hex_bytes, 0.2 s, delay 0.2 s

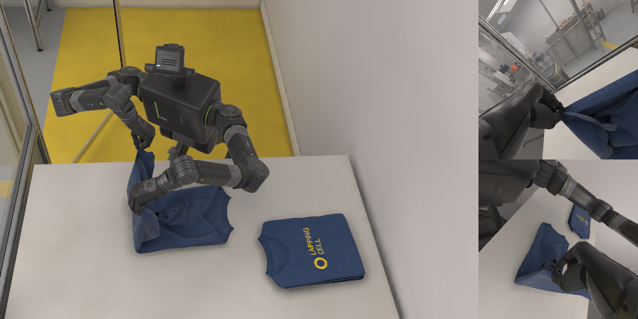R -243 1369 1206, -21 96 -16, 98 20 -5, 0, tips 15 39 124, 16 54 125, 7 46 63, -10 43 55, -22 42 50. L -218 1367 957, -23 97 -6, 95 24 22, 0, tips 14 -43 124, 22 -51 126, 2 -49 126, -13 -47 121, -27 -49 109. Base. Camera 2465, 6 76 65, 100 -8 0

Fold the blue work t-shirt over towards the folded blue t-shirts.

84872F81680980E871FFF8008008008008008008008008008008008008008008008786DF8547F482186EFFF8008008008008008008008008008008008008008008007F7823874
